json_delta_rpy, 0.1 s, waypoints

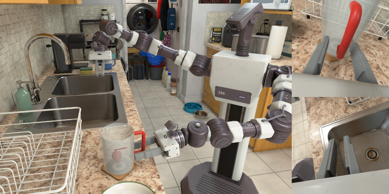R 552 -527 173, 60 49 -63, 63 -78 0, 16. L 795 -142 51, 77 -63 -12, -64 -77 0, 46. Camera 1246 215 491, -76 -52 -39, -56 83 0

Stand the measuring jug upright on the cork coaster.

{"right": {"position": {"x": 0.2, "y": 0.4, "z": 0.1}}, "left": {"position": {"x": -0.4, "y": -0.4, "z": 0.6}}}
